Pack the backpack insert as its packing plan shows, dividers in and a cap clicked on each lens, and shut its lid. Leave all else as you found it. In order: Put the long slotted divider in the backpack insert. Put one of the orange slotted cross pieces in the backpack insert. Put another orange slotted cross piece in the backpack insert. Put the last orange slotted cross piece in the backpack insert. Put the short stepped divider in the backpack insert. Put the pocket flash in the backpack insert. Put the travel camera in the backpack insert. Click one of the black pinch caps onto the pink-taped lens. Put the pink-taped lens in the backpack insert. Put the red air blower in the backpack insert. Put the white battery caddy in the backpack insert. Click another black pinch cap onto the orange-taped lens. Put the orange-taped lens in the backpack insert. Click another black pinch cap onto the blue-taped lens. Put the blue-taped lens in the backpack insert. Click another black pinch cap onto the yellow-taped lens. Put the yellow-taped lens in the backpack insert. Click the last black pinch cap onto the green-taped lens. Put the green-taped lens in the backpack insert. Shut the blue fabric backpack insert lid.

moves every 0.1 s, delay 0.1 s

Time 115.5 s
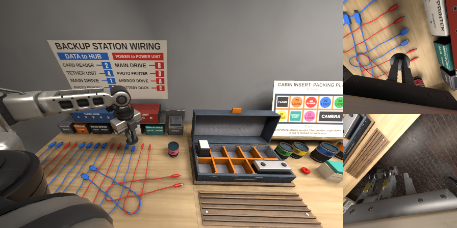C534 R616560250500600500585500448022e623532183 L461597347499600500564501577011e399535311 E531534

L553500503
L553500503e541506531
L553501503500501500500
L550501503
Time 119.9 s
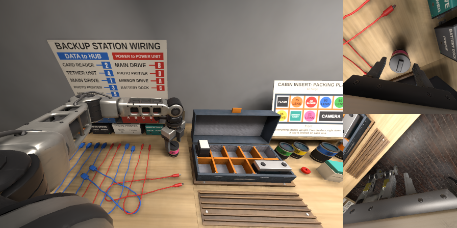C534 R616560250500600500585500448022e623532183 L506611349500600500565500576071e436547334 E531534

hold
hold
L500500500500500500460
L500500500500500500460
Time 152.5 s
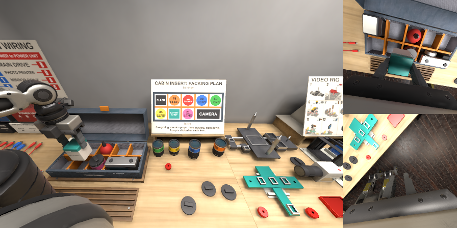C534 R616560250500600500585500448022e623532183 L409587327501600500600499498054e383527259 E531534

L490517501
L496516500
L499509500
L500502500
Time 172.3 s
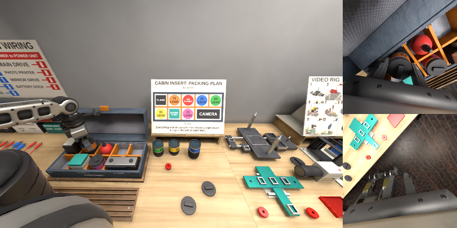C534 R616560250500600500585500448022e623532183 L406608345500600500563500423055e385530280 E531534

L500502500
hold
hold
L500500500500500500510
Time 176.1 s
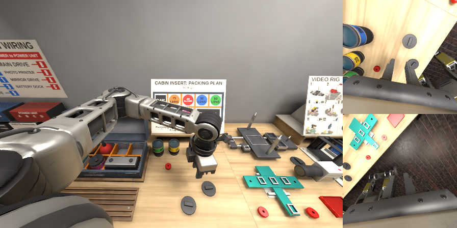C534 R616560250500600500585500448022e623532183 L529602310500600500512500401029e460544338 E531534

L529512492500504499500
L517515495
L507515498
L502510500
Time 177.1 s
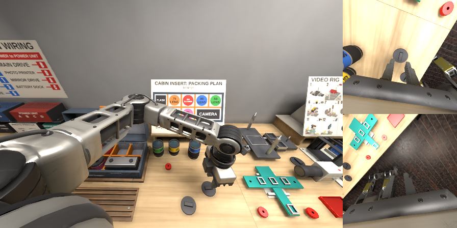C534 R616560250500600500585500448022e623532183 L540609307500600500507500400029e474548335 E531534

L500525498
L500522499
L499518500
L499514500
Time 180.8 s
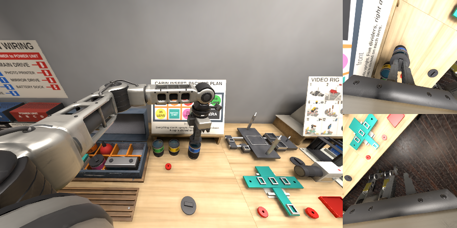C534 R616560250500600500585500448022e623532183 L531595346500600500516500401011e459539338 E531534

L499512499
L500509500
L500506500
L500505500
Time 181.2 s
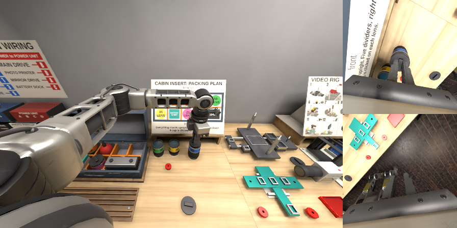C534 R616560250500600500585500448022e623532183 L531600346500600500516500401011e459542338 E531534

L500505500
L500505500
L500506500e500499500
L500507500
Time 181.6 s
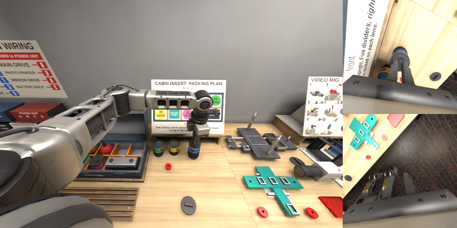C533 R616560250500600500585500448022e623532183 L531601346500600501516501401011e459542338 E531534

L500506500
L500503500
L500501500
L500500500
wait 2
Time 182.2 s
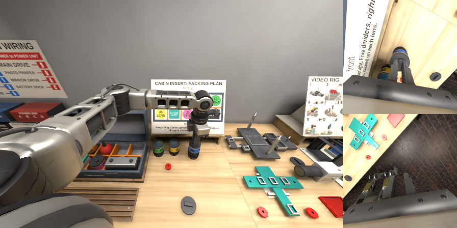C534 R616560250500600500585500448022e623532183 L531601346500600500516500401011e459542338 E531534

L500500500500500500540
L500500500500500500540
L499500500500500500540
L499500500500500500520
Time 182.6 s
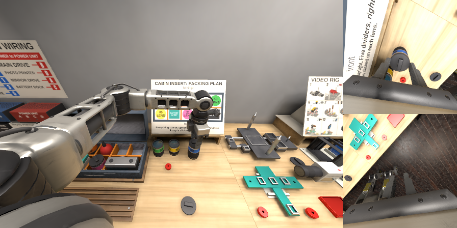C534 R616560250500600500585500448022e623532183 L531601346500600501516501401066e459542338 E531534

L500500500
hold
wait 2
L500506500
L501512500
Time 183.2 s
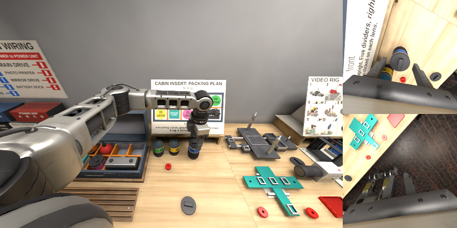C534 R616560250500600500585500448022e623532183 L531601346500600501516501401071e459542338 E531534

L501513500
L500511500
L500509500
L500508500
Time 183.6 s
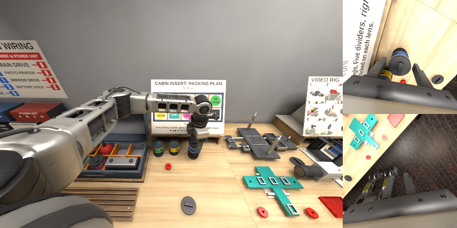C534 R616560250500600500585500448022e623532183 L531607346500600501516501401071e460545338 E531534

L500505500
hold
hold
L500500500500500500460
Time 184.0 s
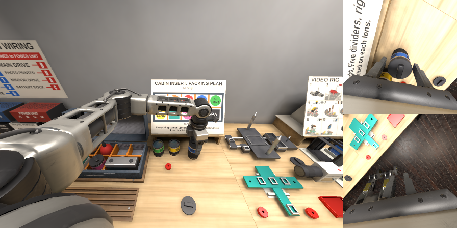C534 R616560250500600500585500448022e623532183 L531609346500600500516500401071e460545337 E531534

L500500500500500500460
L500500500500500500460
L500500500500500500490
L500500500500500500490
L500500500500500500490
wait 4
L500489500
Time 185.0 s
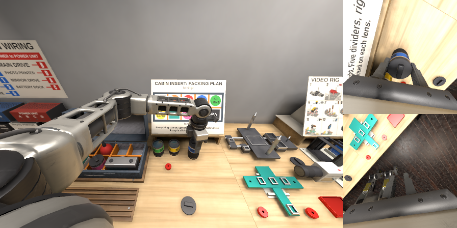C534 R616560250500600500585500448022e623532183 L531609346500600500516500401055e460545337 E531534

L500476500
L501460500
L498451500e497478502
Re500501500 L487451500e487476502
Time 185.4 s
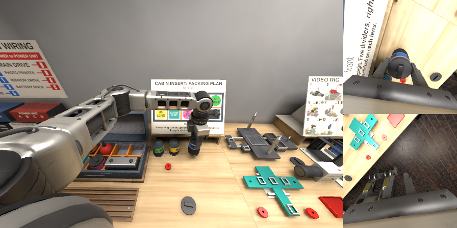C534 R616560250500600500585500448022e623532183 L531599346500600500516500401055e459542338 E531534

L473460500e475479501
L458477500
L449490500
L445500499
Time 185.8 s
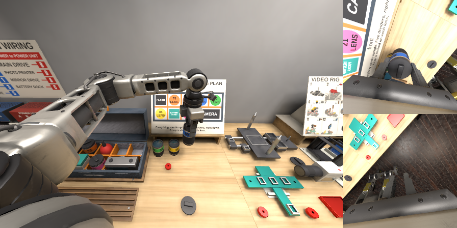C534 R616560250500600500585500448022e623532183 L520582346500600501516501401055e448533338 E531534

L445502499
L445502499
L444501499
L444501499
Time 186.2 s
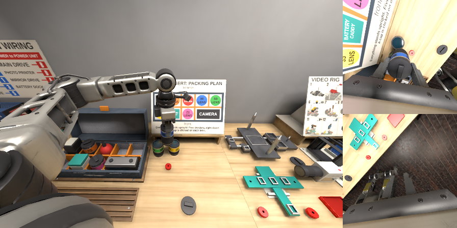C534 R616560250500600500585500448022e623532183 L496583346500600501516501401055e425534331 E531534

L445502499
L445502500
L445501500
L445501499
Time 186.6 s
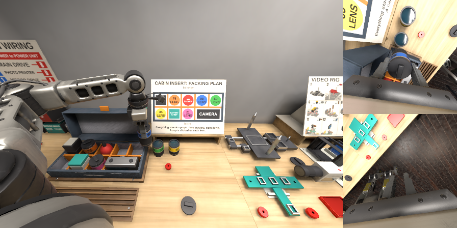C534 R616560250500600500585500448022e623532183 L468584345500600500516500401055e401533312 E531534

L447502499
L455504500
L465507500
L479512500
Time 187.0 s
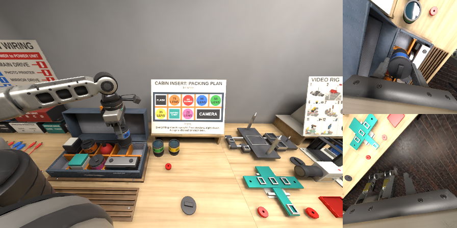C534 R616560250500600500585500448022e623532183 L447586345500600500516500401055e391531297 E531534

L490514500
L497509500
hold
hold
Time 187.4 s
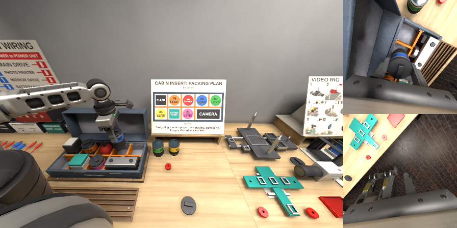C534 R616560250500600500585500448022e623532183 L443591345500600500516500401055e390531296 E531534

hold
hold
L500505500e499504502
L500511500
L500513500
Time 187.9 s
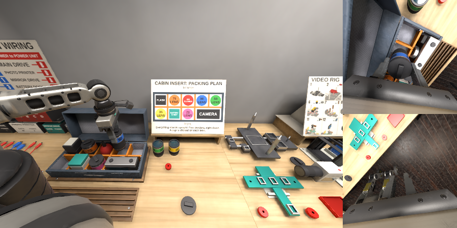C534 R616560250500600500585500448022e623532183 L443592345500600500516500401055e390531296 E531534

L500514499
L501516500
L501517500
L500517500
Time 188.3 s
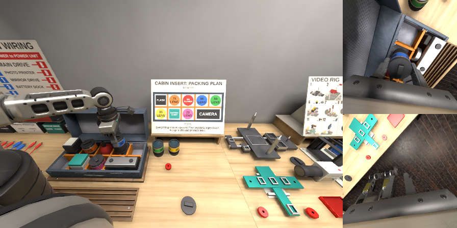C534 R616560250500600500585500448022e623532183 L443600345500600500516500401055e391532297 E531534

L500515500
L500511499
L500506500
hold
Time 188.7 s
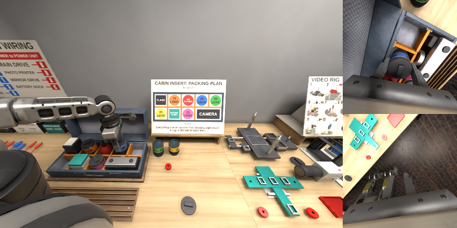C534 R616560250500600500585500448022e623532183 L443606345500600500516500401055e391532298 E531534

hold
hold
L500501500500500500510
L500501500500500500507
hold
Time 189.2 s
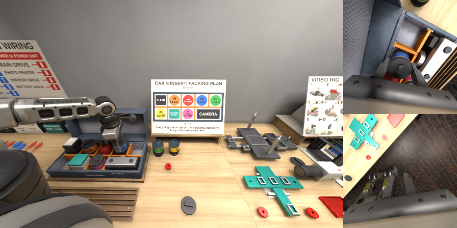C534 R616560250500600500585500448022e623532183 L443606345500600501516500401062e391532298 E531534

hold
hold
hold
L500490500
L500478500
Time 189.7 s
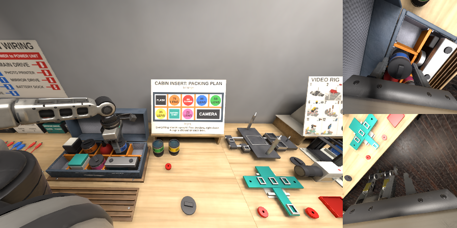C534 R616560250500600500585500448022e623532183 L443607345500600500516500401062e391532298 E531534

L501466499500501500500
L504460498500502500500
L516464492500504500500
L530475485499506500500
